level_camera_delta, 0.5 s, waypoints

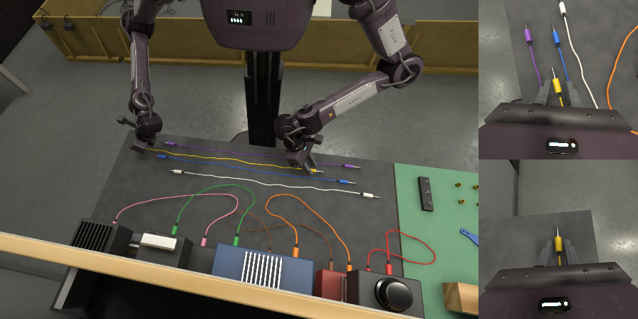R -468 855 514, -56 82 10, 18 0 98, 24. L 197 852 393, 49 82 -30, -49 -3 -87, 30. Base. Camera 1731, -7 89 45, 100 7 0

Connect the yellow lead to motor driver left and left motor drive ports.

R500510500500500500476 L500514498503501498470 B500500500
